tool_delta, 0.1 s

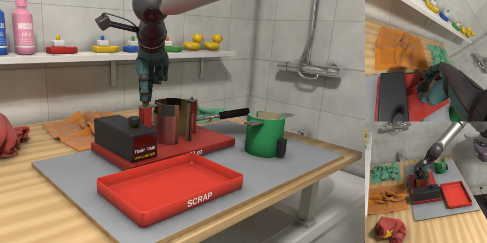R -86 164 833, -1 100 -1, -5 1 100, 36, tips 15 21 124, 24 73 125, 6 72 125, -10 40 66, -22 39 59. Camera 324, 1 26 96, 100 -4 0

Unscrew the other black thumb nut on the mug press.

R501496500499499555489t500505500i500491500m500496500r500500500l500500500
